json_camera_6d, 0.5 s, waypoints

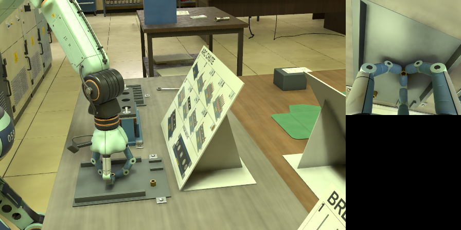R -154 165 1017, 3 93 37, 5 -37 93, 10, tips 0 -13 131, 12 7 131, -11 6 131. Base. Camera 530, -3 -93 -37
{"arm": {"position": [-0.154, 0.165, 1.017], "rotation": [-0.998, 0.011, 0.060, 0.052, -0.370, 0.928], "gripper": 0.010, "thumb": [0.000, -0.013, 0.131], "index": [0.012, 0.007, 0.131], "middle": [-0.011, 0.006, 0.131]}, "base": [0.000, 0.000, 0.000]}

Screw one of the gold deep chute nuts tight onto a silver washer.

{"arm": {"position": [-0.157, 0.041, 0.984], "rotation": [-0.997, 0.009, 0.078, 0.069, -0.368, 0.927], "gripper": 0.000, "thumb": [0.000, -0.006, 0.127], "index": [0.002, 0.001, 0.125], "middle": [-0.002, 0.001, 0.126]}, "base": [0.000, 0.000, 0.000]}
